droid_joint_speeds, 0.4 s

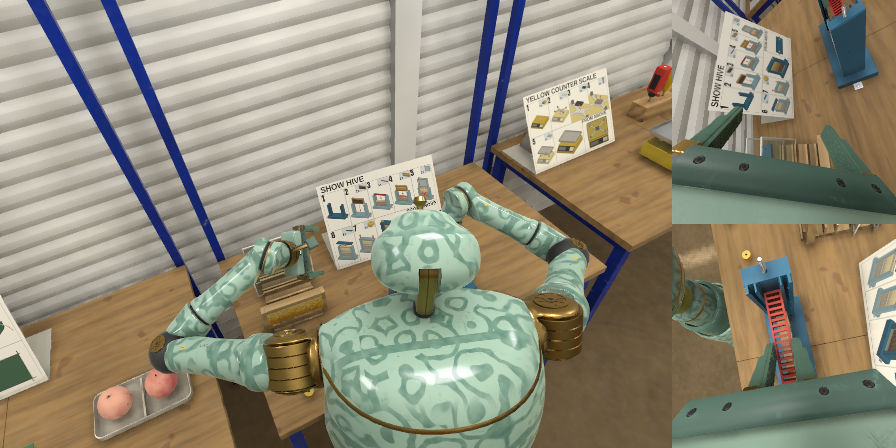R joints 71 40 -59 104 -122 109 -85, 457 -119 200, -15 42 -89, 94 33 0, 23. L joints 50 67 -36 136 -130 70 -62, 468 189 285, 56 -53 -64, -74 3 -67, 110. Torso joints 294. Base. Camera -314 132 1139, 72 -1 -70, -10 -99 -9

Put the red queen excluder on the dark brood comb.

[-0.25, -0.03, -0.02, -0.08, -0.12, -0.18, -0.07, 1.00, 0.00, 0.00, 0.00, 0.00, 0.00, 0.00, 0.00, 0.00, 0.001, 0.000, 0.000, 0.000]
